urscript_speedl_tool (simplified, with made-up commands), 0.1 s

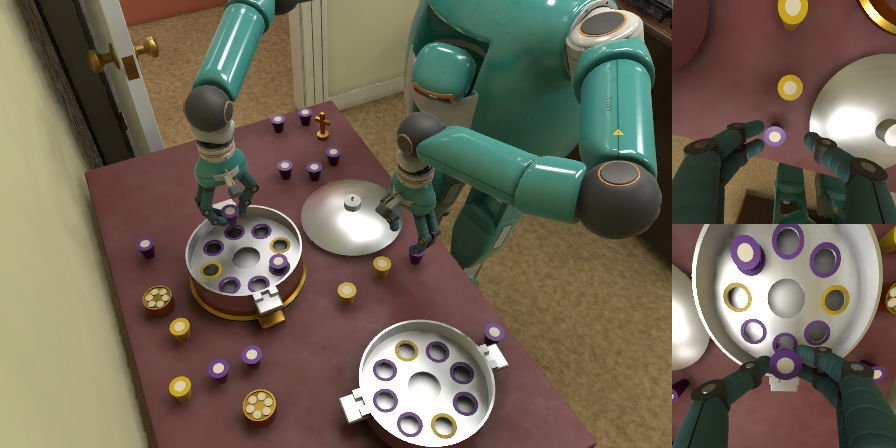R -198 774 706, 1 100 0, -87 0 -50, 24, tips 0 -21 145, 12 21 146, -12 20 146. L 128 794 666, 0 100 0, -64 0 77, 43, tips 0 31 146, 12 -29 147, -12 -29 147. Base. Camera 1680, 0 75 66, 100 0 0

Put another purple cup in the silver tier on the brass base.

right: speedl(in_tool([0.002, 0.004, 0.008, 0.00, 0.00, 0.00]), a=5)
right: rq_move(236)
right: set_thumb([0.000, 0.000, 0.000])
right: set_index([0.000, 0.000, 0.000])
right: set_middle([0.000, 0.000, 0.000])
left: speedl(in_tool([-0.052, -0.032, 0.028, -0.04, 0.00, -0.27]), a=5)
left: rq_move(168)
left: set_thumb([0.000, 0.000, 0.000])
left: set_index([0.000, 0.000, 0.000])
left: set_middle([0.000, 0.000, 0.000])
set_base([0.000, 0.000, 0.00])
